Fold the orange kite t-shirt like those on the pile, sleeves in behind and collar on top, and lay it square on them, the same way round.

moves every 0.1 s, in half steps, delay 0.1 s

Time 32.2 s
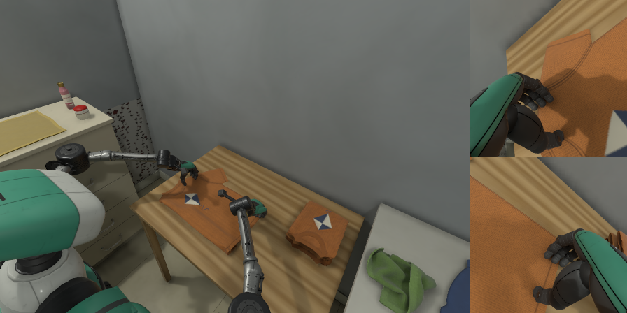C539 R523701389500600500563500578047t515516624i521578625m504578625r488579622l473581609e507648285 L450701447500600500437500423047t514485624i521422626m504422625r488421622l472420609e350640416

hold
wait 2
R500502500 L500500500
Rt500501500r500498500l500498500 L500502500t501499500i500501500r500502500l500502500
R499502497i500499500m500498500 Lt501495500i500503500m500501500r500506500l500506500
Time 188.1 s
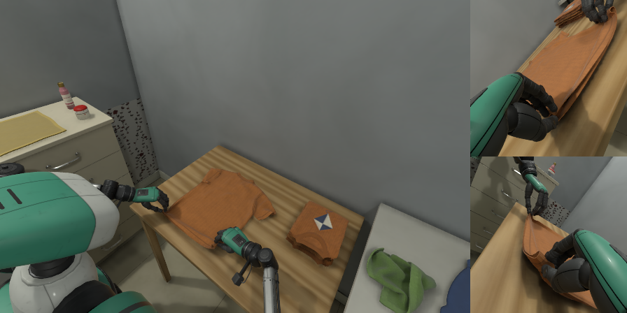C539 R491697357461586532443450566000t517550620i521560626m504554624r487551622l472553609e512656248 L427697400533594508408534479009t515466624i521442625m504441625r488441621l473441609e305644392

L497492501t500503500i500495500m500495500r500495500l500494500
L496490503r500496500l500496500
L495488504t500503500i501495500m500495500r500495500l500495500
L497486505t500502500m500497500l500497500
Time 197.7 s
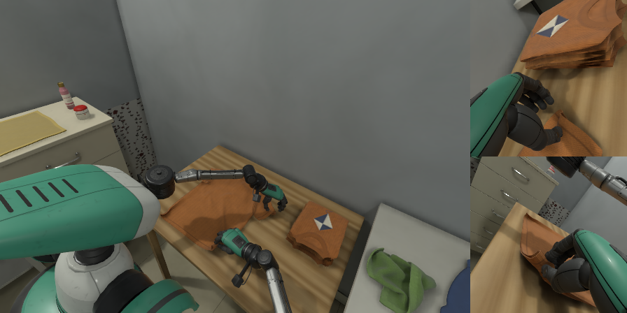C539 R491697356461586532444450566000t517550620i521560626m504554624r487551622l472553609e528653246 L547698400505600500400505502037t515479624i521427625m504427625r488427622l472425609e438644388

L500512500
L500512500
L500510500
L498506499
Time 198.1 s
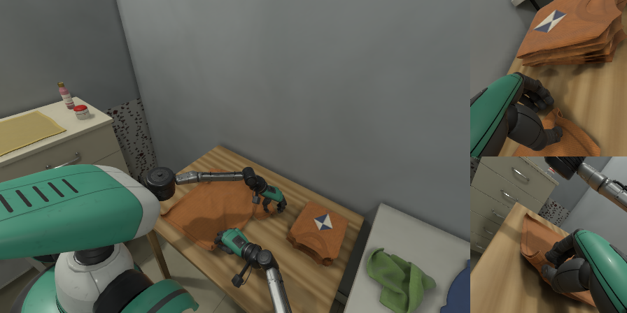C539 R491697356461586532444450566000t517550620i521560626m504554624r487551622l472553609e528653246 L547701401505600500400505502037t515479624i521427625m504427625r488427622l472425609e438646388

L498506499
Lt501501500
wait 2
Lt501500500r500504500l500503500
L500504500501500503500t501493500i500503500m500502500r500505500l500505500
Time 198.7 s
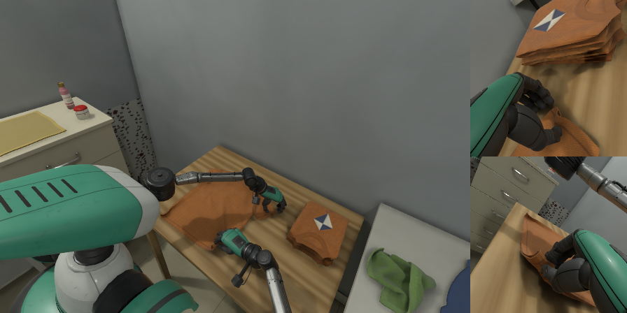C539 R491697356461586532444450566000t517550620i521560626m504554624r487551622l472553609e528653246 L547701401505600500400505502036t514478624i521427625m504427625r488427622l472425609e438646388

Lt501498500m500503500r500502500l500502500
L500504500t501492499i500504500r500503500l500503500
Lt500500501i500501500r500501500l500501500
L497502501499500502500t501497500i500501500m500501500r500504500l501504500
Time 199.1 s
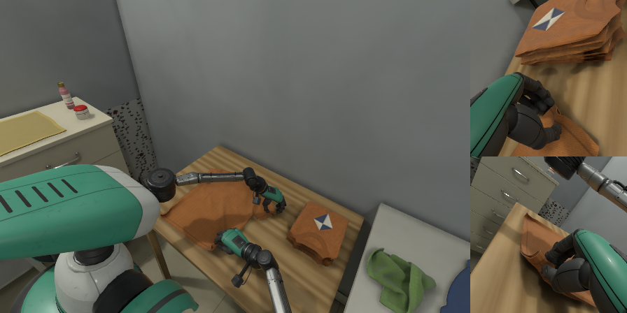C539 R491697356461586532444450566000t517550620i521560626m504554624r487551622l472553609e528653246 L547701401504600500400504502030t515475624i521430625m504430625r488430622l472428609e439646387

Lt502485496i500508498m500505498r500504500l501504500
Lt503472490i500516496m501509497r500504500l500504500
Lt503470487i499517495m501510497
Lt502480491i499512496m500508498r500503500l500503500
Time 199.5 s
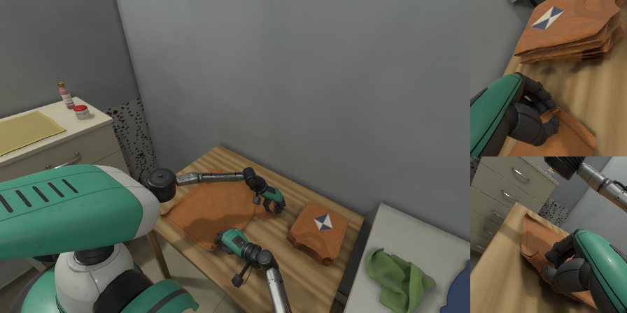C539 R491697356461586532444450566000t517550620i521560626m504554624r487551622l472553609e528653246 L546702401503600500400503502001t517455619i521441623m504436623r488436622l472433609e439646387

L498498499t501488495i499511497r500504500l500504500
Lt501490496i500510497m500504500r500504500l500504500
L497500501501500498500t501492497r500504500l500504500
Lt501494498i500510497m500504500r500503500l500503500
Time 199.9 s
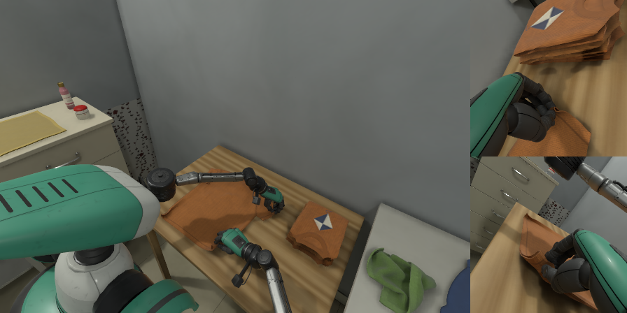C539 R491697356461586532444450566000t517550620i521560626m504554624r487551622l472553609e528653246 L546702400503600500400503502000t516453619i520439624m504440623r488440622l472438609e438646388

Lt500495499i500509498m500503500r500503500l500503500
L498498499499500497500
Li500510497m500503499r500502500l500502500
Lt500493497i499511497m500504499r500502500l500502500
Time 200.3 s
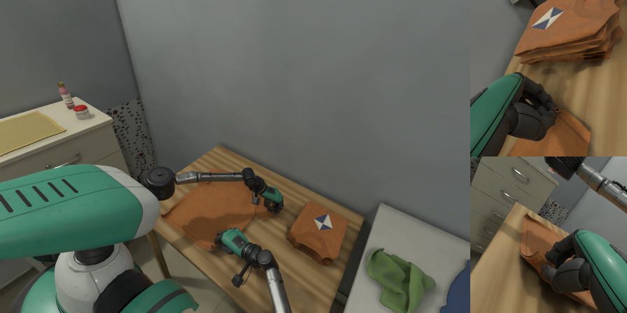C539 R491697356461586532444450566000t517550620i521560626m504554624r487551622l472553609e528653246 L546702401505600500400505502000t517454620i521440625m504442624r488443622l472441609e437646389

hold
L498500499499500497500t501489496i499512496m500504499
Lt501486494i500513495m500505498r500501500l500501500
L497500501t502483492i500516494m500506498r500502500l500502500
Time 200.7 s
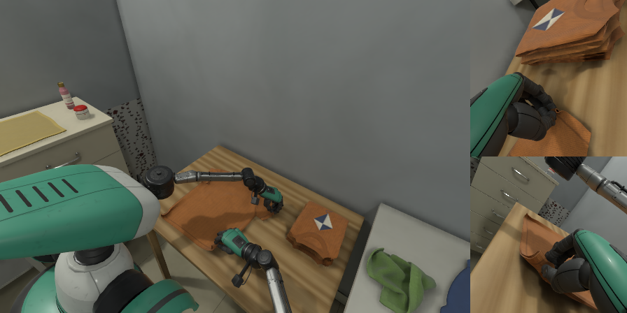C539 R491697356461586532444450566000t517550620i521560626m504554624r487551622l472553609e528653246 L546701400506600500400506502000t516454620i520441625m504444624r488445622l472443609e436646390

L497500501501500498500
L498500499500500496500t502480490i499518493m501506498
Lt502477488i498520492m501506497r500501500l501501500
Lt502477487i498521491m501506497r500501500
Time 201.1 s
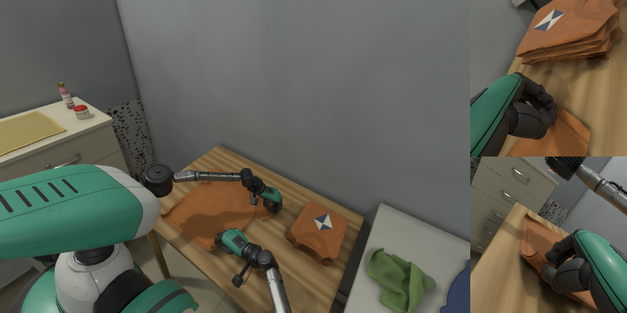C539 R491697356461586532444450566000t517550620i521560626m504554624r487551622l472553609e528653246 L546702401508600500400508502000t518453621i522440626m504447623r488447622l472445609e435646392

L500498500t502477487m500505498r500502500l500502500
hold
Lm500505498
L499498502t502479488i493520492r500501500
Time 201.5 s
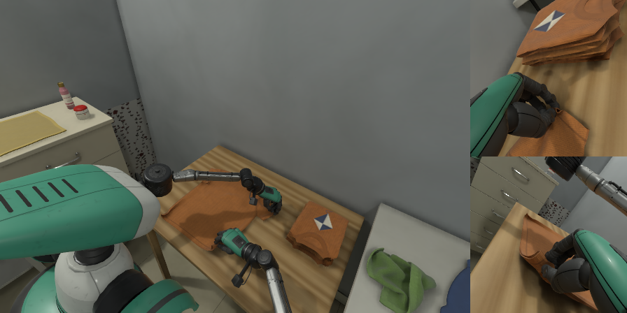C539 R491697356461586532444450566000t517550620i521560626m504554624r487551622l472553609e528653246 L546701401508600500400508502000t517449619i527442625m504449623r488449622l472447609e435646392

L496492503
L495486504
L492480507t503479488i495521491m501505498r500501500l500501500
L489476508i496522491
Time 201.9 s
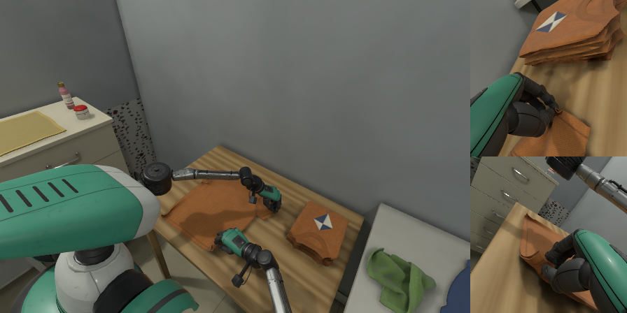C539 R491697356461586532444450566000t517550620i521560626m504554624r487551622l472553609e528653246 L545700401508600500400508502000t516449620i524441626m504449623r488449622l472447609e434645393

L489472508m501506498
L491474509i503525490
L492478507t503478487r500501500l501501500
L494482506
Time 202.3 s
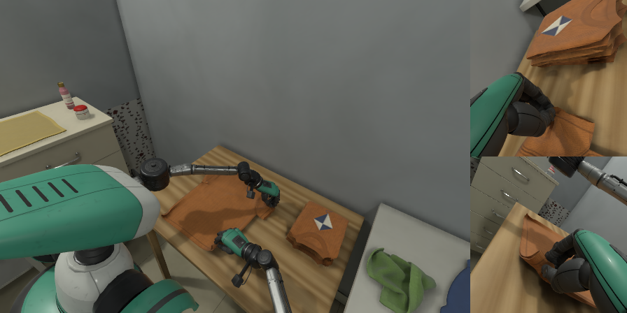C539 R491697356461586532444450566000t517550620i521560626m504554624r487551622l472553609e528653246 L543694403508600500400508502000t518449620i518439627m504453622r488450622l472448609e431642397

L496488503i502526489
hold
hold
L500500500
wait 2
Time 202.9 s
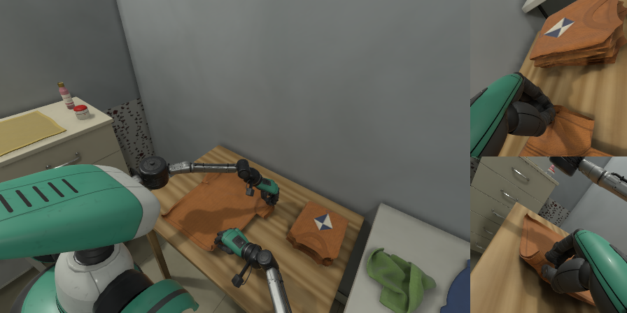C539 R491697356461586532444450566000t517550620i521560626m504554624r487551622l472553609e528653246 L542693404508600500400508502000t517449620i517439627m505454621r488451622l473449609e431641397

R496490503497498496500 L493486505501502498500
R492482507495496493500 L485474510
R488480509492496489500 L480468516
R488482509492496489500 L478470515498502499500
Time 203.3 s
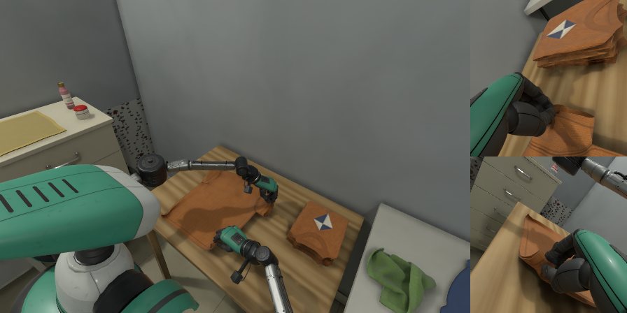C539 R490695357465589528440455566000t517550620i521560626m504554624r487551622l472553609e529653248 L540688405509600500400509503000t517449620i517439627m505454621r488451622l473449609e428639400

R489482508494496490500 L480472516499504497500
R488482509494498490500 L480472516
R485484510494496490500 L477472517500502500500
R485484510492496489500 L476474519500502500500
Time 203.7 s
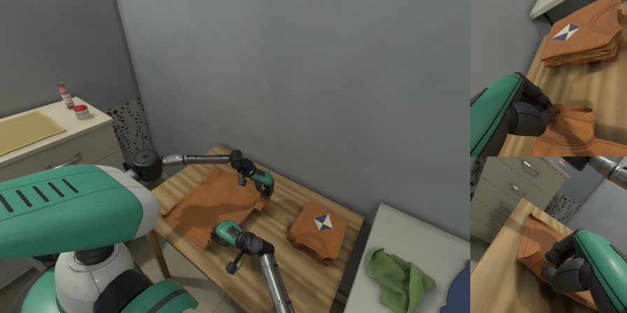C539 R488691359471593523435463566000t518550620i521560626m504554624r487551622l472553609e530653252 L535683409510599500401510505000t517449620i517439627m505454621r488451622l473449609e423637404

R485484510493496487500 L475474520499504497500
R484484512492496486500 L473472519500504496500
R482486515492496486500 L470472522500504496500
R481486517490496485500 L470472522500506496500
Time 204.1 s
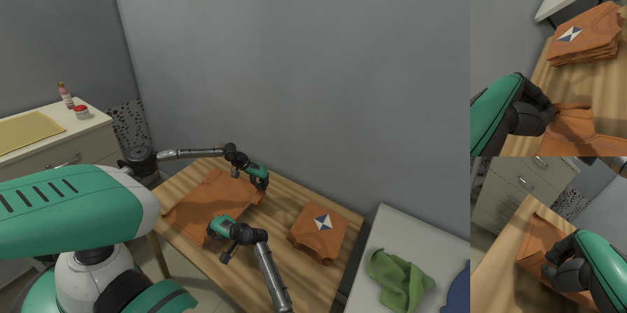C539 R485688362479596517430473566000t518551620i521560626m504554624r487551622l472553609e532653259 L530677413513599500401513507000t517449620i517439627m505454621r488451622l473449609e416636409

R481486514489496487500 L469474524498506495500
R481488514491496488500 L470478525497504496500
R481490514492496486500 L470484525499504497500
R481494514490496485500 L469490524500504496500
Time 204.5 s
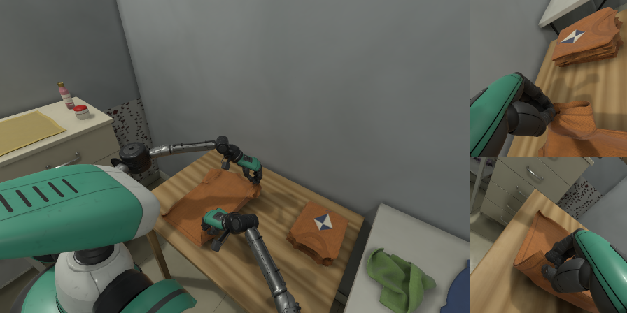C539 R481686365488599509426485566000t518551620i521561626m504554624r487551622l472553609e534653269 L523672418516599498402516511000t517449620i517439627m505454621r488451622l473449609e409636413

R483496514492498486500 L469496524498504495500e468504517
R483500514492500489500 L470502525498504495500e467506514
R483502514491500491500 L470506525498504495500e467510514
R483504514491500491500 L469510524498504495500
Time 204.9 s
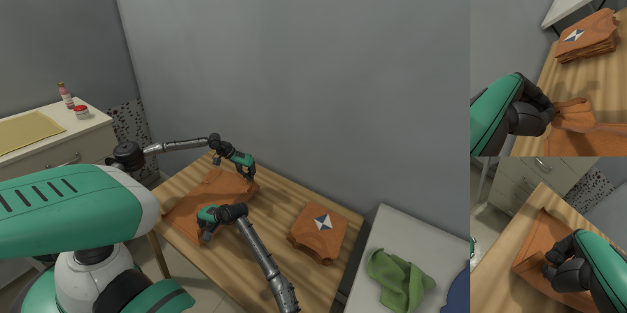C539 R478686367496600504425495566000t518551620i521561626m504554624r487551622l472553609e535652276 L518672423519598497403520513000t517449620i517439627m505454621r488451622l473449609e404637415

R484506512492500489500 L469516526498504495500
R484508512492500489500 L470516525498504495500
R484508512491500491500 L471518523500504496500
R485508510491500491500 L472520521500504496500
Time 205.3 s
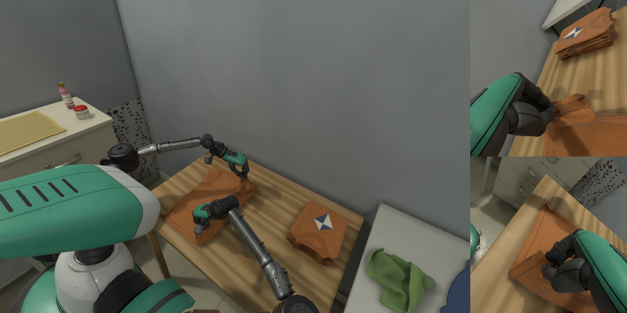C539 R475687370503600497425504566000t518551620i521561626m504554624r487551622l472553609e535651285 L511676428523597496404524516000t517449620i517439627m505454621r488451622l473449609e397641418

R488508509492500489500 L476520519498504495500
R488508509491500491500 L478518520498504495500
R489508508493500492500e495488529 L479518518498504495500
R490508506494500494500 L481518517498502495500
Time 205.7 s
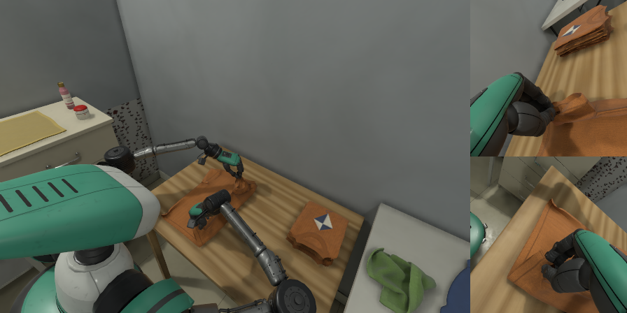C539 R472690372511599490426514565000t518551620i521561626m504554624r487551622l472553609e533649294 L506681432527596494406528519000t517449620i517439627m505454621r488451622l473449609e390646419

R492508507496500495500 L483520514500502496500
R492508507497500496500 L483520514500502496500
R493510505497500496500 L483520514498502495500
R493510505497500496500 L483522514498502495500
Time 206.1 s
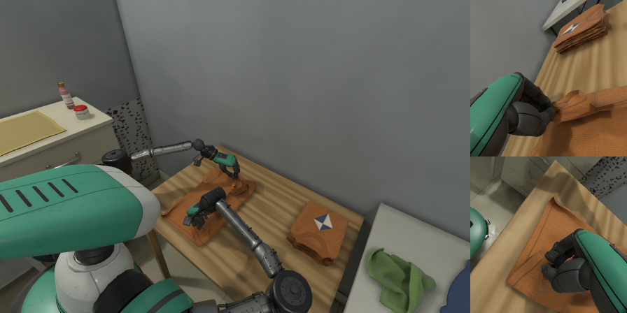C539 R471691373514598488426518565000t518551620i521561626m504554624r487551622l472553609e532649297 L503684435530595494407531520000t517449620i517439627m505454621r488451622l473449609e387649420

R493510505496500495500 L484522512498502495500e487512499
R493510505496500495500 L485524510498502495500
R494510503497500496500 L487524511500502496500
R496512503497500496500 L487526511499504497500
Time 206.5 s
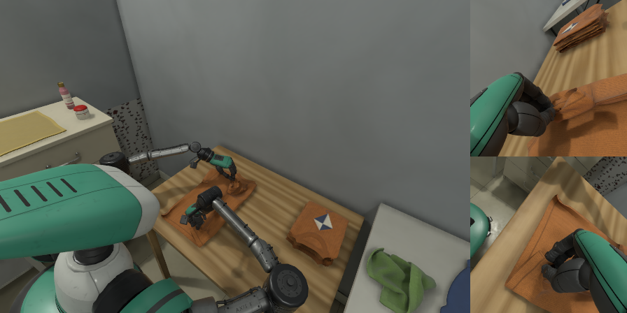C539 R470694374517598485427522564000t518551620i521561626m504554624r487551622l472553609e531648301 L500690438534594492409535521000t517449620i517439627m505454621r488451622l473449609e384653419

R496512503496500495500 L491526509497504496500
R496512503 L492524507498502495500
R497506501499500497500 L494516503
hold
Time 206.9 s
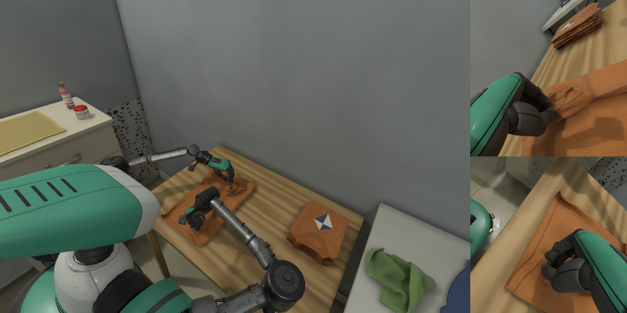C539 R469696375519597483427525564000t518551620i521561626m504554624r487551622l472553609e530649303 L498695439536593491410538522000t517449620i517439627m505454621r488451622l473449609e383657419

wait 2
R500500500
hold
L497496498498504492500
L494494499494510483500
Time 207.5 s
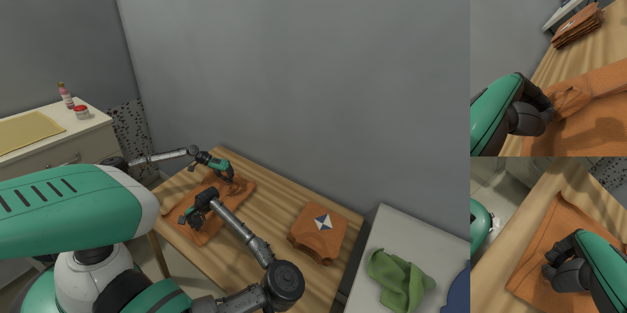C539 R469696375520597483427526564000t518551620i521561626m504554624r487551622l472553609e530649303 L497695439536593491410538522000t517449620i517439627m505454621r488451622l473449609e382658419

L491496500492512477500
L491496500490512476500
L491496500490512476500
L494496499490512476500
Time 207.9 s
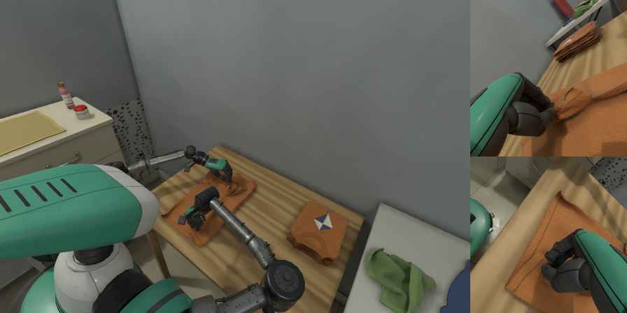C539 R469696375519597483427526564000t518551620i521561626m504554624r487551622l472553609e530649303 L496694438550585482420553527000t517449620i517439627m505454621r488451622l473449609e381666416

R498500499 L496498500492512477500
L495500502492512477500
L496500500492512477500
R498498499 L496500500492512477500
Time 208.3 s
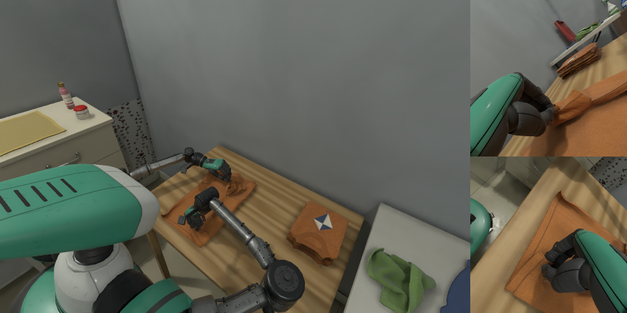C539 R469696375520597483427526564000t518551620i521561626m504554624r487551622l472553609e530649303 L496693438562573472433568530000t517449620i516439627m505454621r488451622l473449609e384672414

L496498500493508484500e520522488
R497498501t502522487 L496500500497504494500i503524490
R497498501501500503500t501515492i499480493m500495498r500501500l500501500 L496498503498504499500t501485492i503523491m500498500r500499500l499499500
R496498503t499500500i499489497m500500499r500504500l500504500 L496498503498504499500t499500500i504515495m500493502r500495500l499495500
